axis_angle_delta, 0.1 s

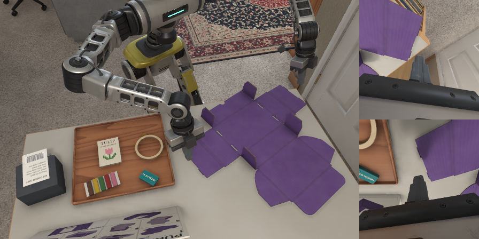R 533 -261 65, 26 -3 -97, 14 99 1, 0. L 534 303 64, 26 2 -97, -13 99 -1, 0. Base. Camera 858 -523 822, -49 35 -80, 59 80 -2

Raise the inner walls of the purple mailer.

right position: 0.0 -0.2 0.0; rotation: -1.00 0.00 0.08 0.3
left position: 0.0 0.2 0.0; rotation: 0.73 -0.31 0.61 0.6
base: 0.0 0.0 0.0
